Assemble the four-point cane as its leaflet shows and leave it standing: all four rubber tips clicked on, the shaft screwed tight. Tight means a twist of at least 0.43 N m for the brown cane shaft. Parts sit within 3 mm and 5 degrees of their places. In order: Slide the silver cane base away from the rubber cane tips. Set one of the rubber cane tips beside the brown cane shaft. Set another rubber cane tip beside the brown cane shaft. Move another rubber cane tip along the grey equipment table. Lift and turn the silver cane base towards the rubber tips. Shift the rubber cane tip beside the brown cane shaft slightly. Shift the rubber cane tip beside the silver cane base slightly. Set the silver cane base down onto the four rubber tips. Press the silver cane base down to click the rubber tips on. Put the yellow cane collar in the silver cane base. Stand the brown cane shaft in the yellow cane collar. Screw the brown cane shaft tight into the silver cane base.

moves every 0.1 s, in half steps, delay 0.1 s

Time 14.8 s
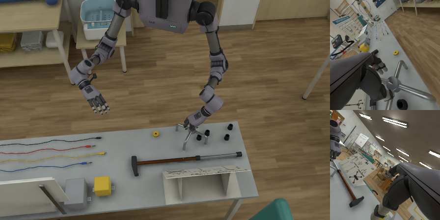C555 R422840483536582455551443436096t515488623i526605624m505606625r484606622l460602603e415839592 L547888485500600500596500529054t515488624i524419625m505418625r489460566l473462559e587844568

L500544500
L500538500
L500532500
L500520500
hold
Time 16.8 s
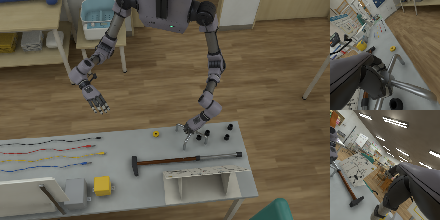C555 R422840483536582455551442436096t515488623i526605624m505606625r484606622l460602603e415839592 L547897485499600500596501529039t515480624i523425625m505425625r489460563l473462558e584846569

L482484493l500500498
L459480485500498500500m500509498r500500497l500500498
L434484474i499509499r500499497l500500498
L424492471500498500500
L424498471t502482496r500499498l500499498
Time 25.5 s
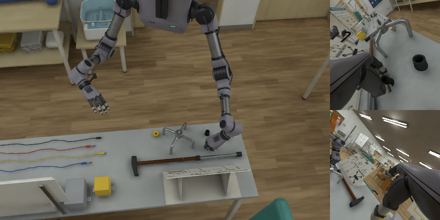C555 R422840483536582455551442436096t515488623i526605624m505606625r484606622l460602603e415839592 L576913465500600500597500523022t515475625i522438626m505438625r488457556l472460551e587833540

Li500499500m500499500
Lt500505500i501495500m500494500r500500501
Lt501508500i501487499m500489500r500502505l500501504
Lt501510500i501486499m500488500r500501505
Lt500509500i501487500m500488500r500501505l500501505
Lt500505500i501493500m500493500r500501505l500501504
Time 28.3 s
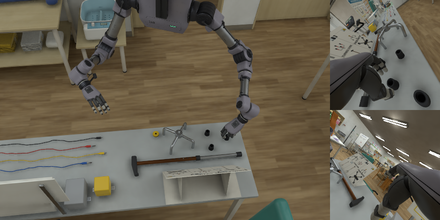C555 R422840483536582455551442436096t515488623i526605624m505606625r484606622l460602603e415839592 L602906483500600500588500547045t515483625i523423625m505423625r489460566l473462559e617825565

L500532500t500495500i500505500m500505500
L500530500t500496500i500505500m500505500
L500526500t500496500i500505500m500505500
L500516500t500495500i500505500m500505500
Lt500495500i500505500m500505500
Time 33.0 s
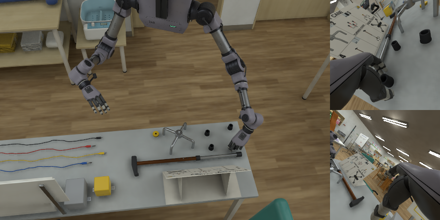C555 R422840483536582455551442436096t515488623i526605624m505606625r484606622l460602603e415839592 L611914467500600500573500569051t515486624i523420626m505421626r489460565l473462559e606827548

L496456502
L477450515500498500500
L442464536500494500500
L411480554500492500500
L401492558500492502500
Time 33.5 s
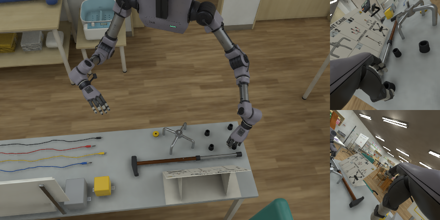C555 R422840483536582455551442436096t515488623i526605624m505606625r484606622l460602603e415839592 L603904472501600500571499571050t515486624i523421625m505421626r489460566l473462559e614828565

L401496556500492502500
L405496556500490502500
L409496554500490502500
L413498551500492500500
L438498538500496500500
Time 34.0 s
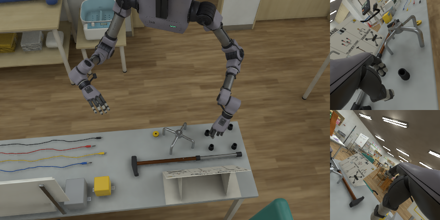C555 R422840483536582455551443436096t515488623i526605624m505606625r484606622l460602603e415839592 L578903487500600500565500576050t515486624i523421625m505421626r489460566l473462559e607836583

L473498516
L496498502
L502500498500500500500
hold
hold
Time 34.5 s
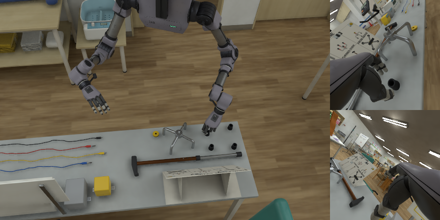C555 R422840483536582455551442436096t515488623i526605624m505606625r484606622l460602603e415839592 L572903490500600500563500577050t515486624i523421625m505421626r489460566l473462559e604838586

hold
hold
hold
L500518500t500498500i500501500m500502499
L500534500t500495500i500505500m500505499
L498536500m500505500
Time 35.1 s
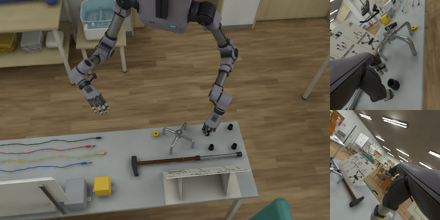C555 R422840483536582455551442436096t515488623i526605624m505606625r484606622l460602603e415839592 L572904490500600500564500577050t515486624i523421625m505421625r489460566l473462559e604838585

L498532500t500495500i500505500m500504500
L500530500t500496500i500504500m500504500
L500526500i500504500m500505500
L500516500t500497500i500504500
Lt500497500i500504500m500504500
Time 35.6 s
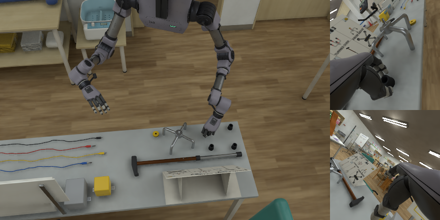C555 R422840483536582455551443436096t515488623i526605624m505606625r484606622l460602603e415839592 L572913490500600500564500577036t515479624i523429625m505428625r489460566l473462559e598841584

Lt500497500i500504500m500505500
Lt500496500i500504500
Li500504500m500504500
Lt500496500i500504500m500505500
Lt500501500i500505500
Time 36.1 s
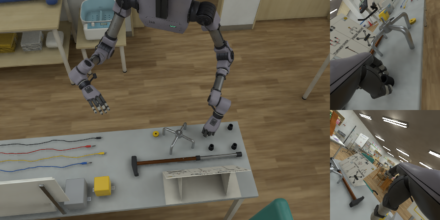C555 R422840483536582455551442436096t515488623i526605624m505606625r484606622l460602603e415839592 L572913490500600500564500577024t515475624i522435625m505436625r489460566l473462559e598841584

L500498502t500497500i500501500m500501500
L502484508t501490498i500503499m500502498r500499498l500500499
L505472518t502482495i500505498m500505497r500500497l500500497
L510478535t501483495i499507497m500507497r500500497
L513494551t501484496i499510497m500509497r500500497
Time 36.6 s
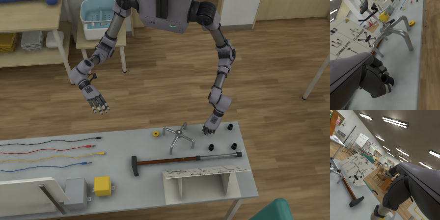C555 R422840483536582455551442436096t515488623i526605624m505606625r484606622l460602603e415839592 L573909494500600500563500577020t515471624i522436625m505437625r489460563l473462557e603839589

L511510541r500500497l500500498
L505518520r500500497l500500498
L500514504i499508498r500499497l500500498
Lr500499497l500499498
hold
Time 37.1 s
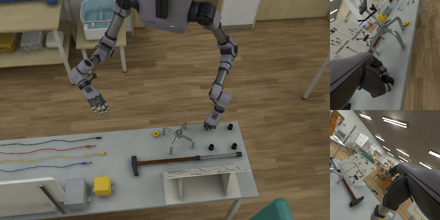C555 R422840483536582455551442436096t515488623i526605624m505606625r484606622l460602603e415839592 L575912500500600500564500577017t515471624i522438625m505439624r488459559l473462554e605837593

Lm500506498r500499498l500499498
hold
hold
Lr500499499l500499499
Lt501484496i499509498m500508497
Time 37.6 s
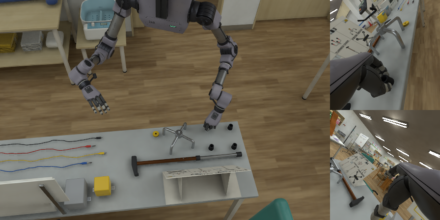C555 R422840483536582455551442436096t515488623i526605624m505606625r484606622l460602603e415839592 L575912500500600500564500577017t515470624i522438625m505439625r488458556l472461552e604837593

hold
L502500500
hold
hold
hold
L498502500
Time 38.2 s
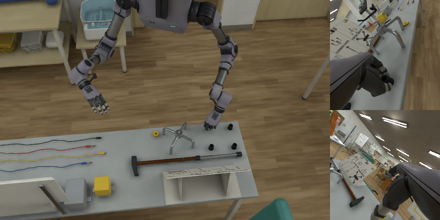C555 R422840483536582455551442436096t515488623i526605624m505606625r484606622l460602603e415839592 L575912500500600500564500577016t515470624i522439626m505439625r488457556l472460551e605837593

L496506500
L496508500
L498508500
hold
hold
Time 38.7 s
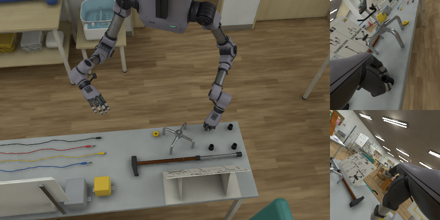C555 R422840483536582455551442436096t515488623i526605624m505606625r484606622l460602603e415839592 L574913500500600500564500577016t515470624i522439625m505439625r488457556l472460551e603838593

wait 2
Lt500488497i500506498m500506498
Lt500496499i500502499m500502499
Lt500501500i500499500m500499500
hold
Li500499500m500499500
Lt500501500
Lt500502500i500497500m500497500
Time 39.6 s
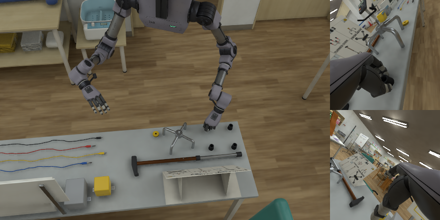C555 R422840483536582455551442436096t515488623i526605624m505606625r484606622l460602603e415839592 L574913500500600500564500577022t515473624i522436626m505436625r488457556l472460551e603838593

Lt500506500i501492500m500493500r500501503l500501502
Lt500510499i501487499m500488499r500501505l500501504
Lt500511500i501488500m500489500r500501505l501502505
Lt500509500i501491500m500491500r500501506l500501505
Lt500504500i500496500r500501505l500501504
Lr500501504
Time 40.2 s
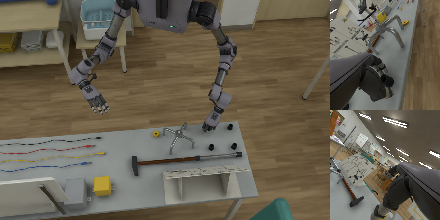C555 R422840483536582455551442436096t515488623i526605624m505606625r484606622l460602603e415839592 L574914500500600500564500577049t515485624i523421625m505422625r489459563l473462557e603838593

hold
L500494500
L500464500r500500501
L500430500
L502408500
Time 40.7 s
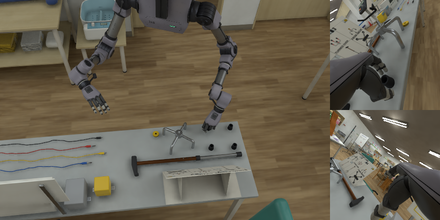C555 R422840483536582455551443436096t515488623i526605624m505606625r484606622l460602603e415839592 L574910500500600500563500577050t515486624i523421625m505421625r489460566l473463559e605837593

L500398498
L494396496
L484400493500504502500
L455432479500516502500
L426466465502526500500
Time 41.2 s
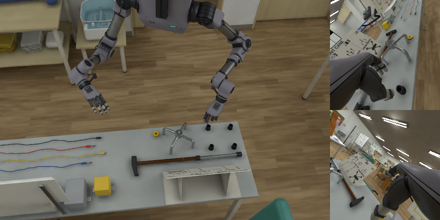C555 R422840483536582455551442436096t515488623i526605624m505606625r484606622l460602603e415839592 L572882499500600499565500576050t515486624i523421625m505421625r489460566l473463559e622823588

L401486456502532500500
L399496454500534500500
L403500454500536500500
L403500454500536500500
L401498452500534500500
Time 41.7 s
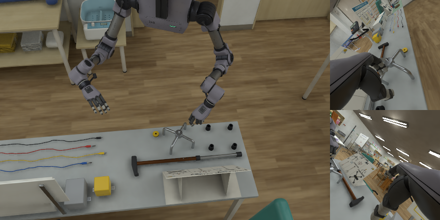C555 R422840483536582455551443436096t515488623i526605624m505606625r484606622l460602603e415839592 L550880488500600500583500555050t515486624i523421625m505421625r489460566l473463559e593843577

L405500456500532500500
L422508465500526500500
L446516475500518500500
L473512488500510500500
hold
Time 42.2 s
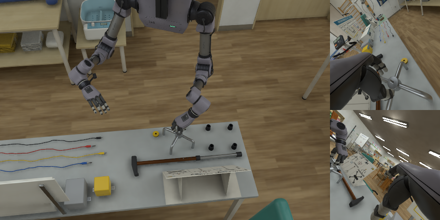C555 R422840483536582455551443436096t515488623i526605624m505606625r484606622l460602603e415839592 L528881478500600500595500532050t515486624i523421625m505421625r489460566l473463559e564847561

hold
hold
hold
L500526500t500502500i500498500m500498500
L500550500t500503500i500497500m500497500
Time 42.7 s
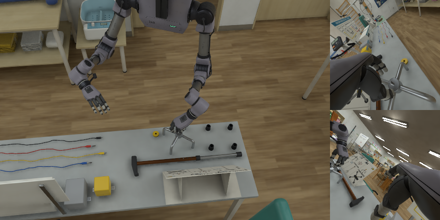C555 R422840483536582455551442436096t515488623i526605624m505606625r484606622l460602603e415839592 L527882477500600500595500530050t515486624i523421625m505421625r489460566l473463559e562847560

L500558502
L500552500
L500544500
L500534500
L500520500500500500500
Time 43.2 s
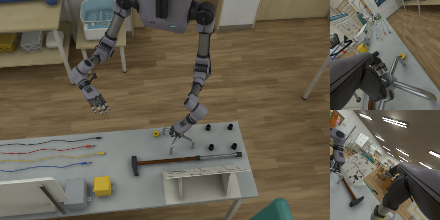C555 R422840483536582455551443436096t515488623i526605624m505606625r484606622l460602603e415839592 L527895478500600500595500530055t515488624i524418625m505418625r489460566l473463559e562848561

L500506500
hold
hold
Lt500497500i500502500m500501500
Lt500494500i500505500m500505500
hold
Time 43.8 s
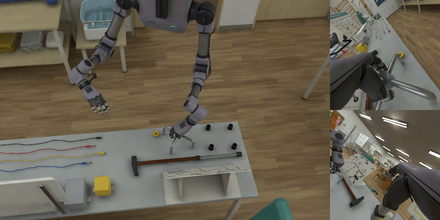C555 R422840483536582455551442436096t515488623i526605624m505606625r484606622l460602603e415839592 L527897478500600500595500530051t515486624i524420625m505420625r489460566l473463559e561848561

Lt500496500i500505500m500505500
Lt500496500i500505500m500505500
Li500505500
Lt500497500i500499500m500499500
Lt501495500i500502500m500502500r500500499
Lt501489498i500505499m500505498r500500497l500500498
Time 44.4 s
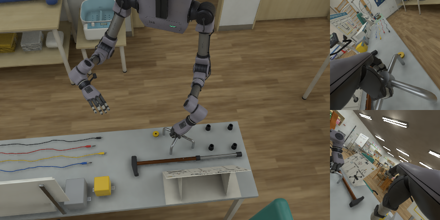C555 R422840483536582455551442436096t515488623i526605624m505606625r484606622l460602603e415839592 L527897478500600500595500530043t515482624i523424625m505424625r489460566l473463559e561848561

Lt501484497i499509499m500509498
L500496500r500500497l500500497
L500470500t501484497i499509499m500510498r500500497
L502438500l500500498
L512418499500494500500r500500497l500500498
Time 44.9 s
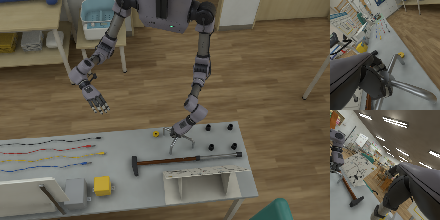C555 R422840483536582455551443436096t515488623i526605624m505606625r484606622l460602603e415839592 L527893478500600500595500530039t515480624i523426625m505426625r489460562l473463556e562848561

L526416500500486500500t501483496l500500498
L546444503500474500500r500499497l500499498
L560478504500466500500
L564498506502464500500
L564498504500462500500r500499498l500499498
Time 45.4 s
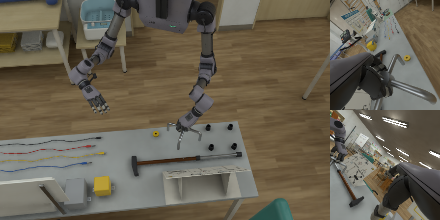C555 R422840483536582455551442436096t515488623i526605624m505606625r484606622l460602603e415839592 L537880479500600500587500549039t514480624i523427626m505426625r488459558l473462553e575847566

L566498504500462500500
L566500506500464500500
L564500506500464500500
L564498504500462500500
L564498504500462500500
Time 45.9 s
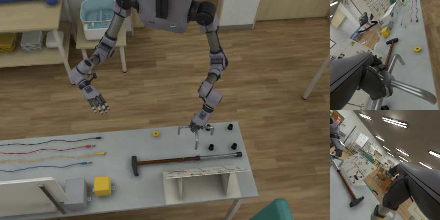C555 R422840483536582455551442436096t515488623i526605624m505606625r484606622l460602603e415839592 L555880480499600501565500576039t514480624i523427626m505426625r488458556l472461551e593843575

L564498504498464498500
L564500506500464498500
L564500506500464500500
L566498504500462500500
L566498504500462500500
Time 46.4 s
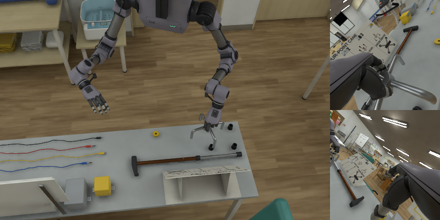C555 R422840483536582455551442436096t515488623i526605624m505606625r484606622l460602603e415839592 L572880482499600500535500594039t514480624i523427626m505426625r488458556l472461551e608835582

L564498504500464500500
L564500506500464498500
L563504506500464498500
L556512505500468500500
L536528502500480500500
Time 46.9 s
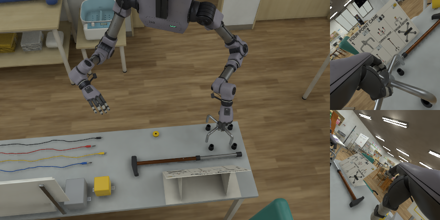C555 R422840483536582455551442436096t515488623i526605624m505606625r484606622l460602603e415839592 L589881483500600500502500600039t514480624i523427626m505426625r488458556l472461551e619827585

L516538501500492500500
L500528500
Lt503483496r500499500l500499500
hold
hold
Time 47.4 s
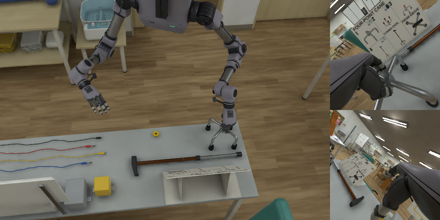C555 R422840483536582455551443436096t515488623i526605624m505606625r484606622l460602603e415839592 L592887483499600500496500600039t515480624i523427626m505426625r488458556l472461551e615830586

hold
L502500500500496498500
L504500500500494498500
L502502500
L500504498
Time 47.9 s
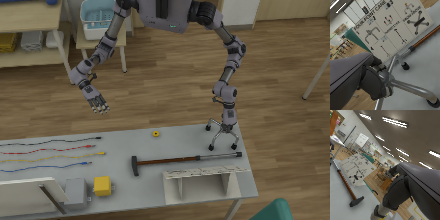C555 R422840483536582455551443436096t515488623i526605624m505606625r484606622l460602603e415839592 L593887483500600500493500600039t516480624i523426626m505426625r488457556l472460551e614831586

L500508498
L500510498t500483497m500508498
L500516500
L500522500
L498530502
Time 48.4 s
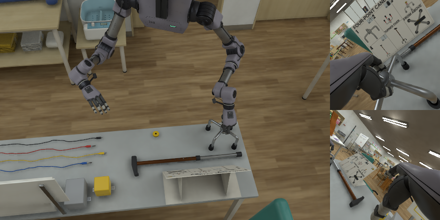C555 R422840483536582455551442436096t515488623i526605624m505606625r484606622l460602603e415839592 L593890483500600500493500600038t515480624i523427625m505427625r488457556l472460551e611833586

L498530502
L500522504
Lt501484496i500508498m500509498
Li499509498m500509498
hold
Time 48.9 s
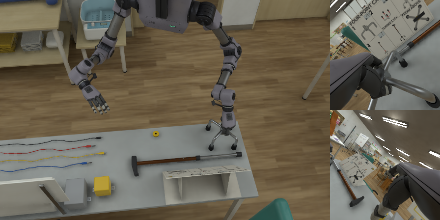C555 R422840483536582455551443436096t515488623i526605624m505606625r484606622l460602603e415839592 L593895483500600501493499600031t515475624i523430625m505429625r488457556l472460551e609835587

hold
hold
L500498498
L500488498
L500470500
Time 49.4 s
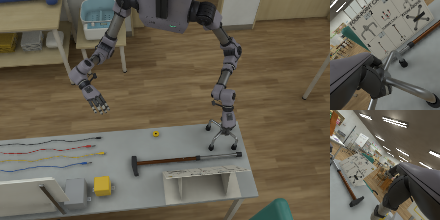C555 R422840483536582455551443436096t515488623i526605624m505606625r484606622l460602603e415839592 L593895483500600500493500600030t515475624i523430625m505430625r488457556l472460551e609835587

L502456502
L500452500500498500500
L500460498
hold
L500494500
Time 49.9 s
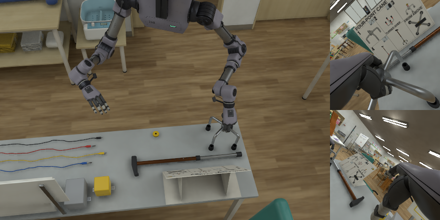C555 R422840483536582455551442436096t515488623i526605624m505606625r484606622l460602603e415839592 L593885483500600500492500600030t515475624i523430625m505431625r488457556l472460551e616829586

hold
hold
L500526500502500496500
L496550502504498494500
L492540502
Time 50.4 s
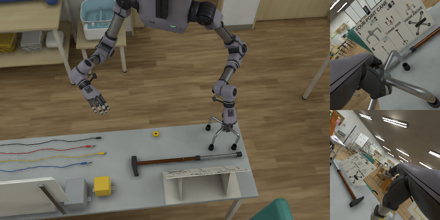C555 R422840483536582455551442436096t515488623i526605624m505606625r484606622l460602603e415839592 L593888483502600501492499600030t515475624i523430625m505431625r488457556l472460551e610834586

L498518500
L504508498500500500500
L502510500
L498516500
L498522500
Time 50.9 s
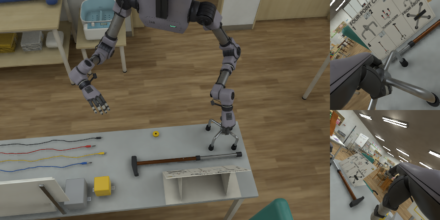C555 R422840483536582455551443436096t515488623i526605624m505606625r484606622l460602603e415839592 L593894484503600502492498600030t515475624i523430625m505431625r488457556l472460551e607836586

L500524500
L502520500
L502512500
Lt500485497i500508499
Li500508499
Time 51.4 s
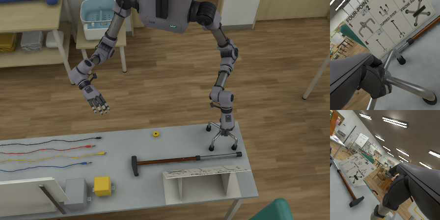C555 R422840483536582455551442436096t515488623i526605624m505606625r484606622l460602603e415839592 L593899484503600502492498600023t516472623i522432624m505436623r488457556l472460551e604838586

L498502500
Lt500487497
L498498500
L500480500i500509498
L502458500
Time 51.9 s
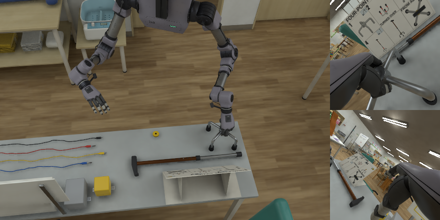C555 R422840483536582455551443436096t515488623i526605624m505606625r484606622l460602603e415839592 L592898484502600503491497600023t515472624i522432625m505436623r488456556l472460551e605837586

L502448498
L502450498
L500470500
hold
hold
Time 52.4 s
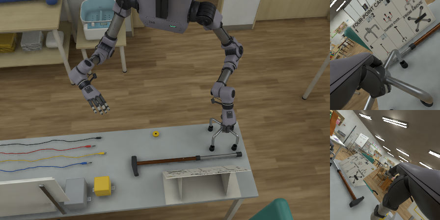C555 R422840483536582455551442436096t515488623i526605624m505606625r484606622l460602603e415839592 L593889484503600502491498600022t514472623i522432625m505437623r488457556l472460551e611833586

hold
hold
hold
L478488497500502500500
L452480495502502502500
L421486493502502506500
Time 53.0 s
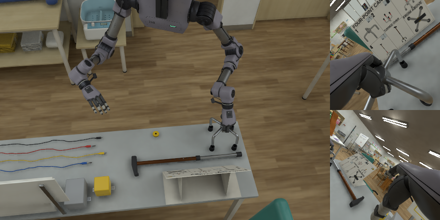C555 R422840483536582455551442436096t515488623i526605624m505606625r484606622l460602603e415839592 L590887484503600502492498600022t514471623i522432625m505437623r488457556l472460551e607836585

L401496490502502508500t503487497m500500501
L393500489504504506500
L391502489504504506500
L393502489504504508500
L397504490504504508500
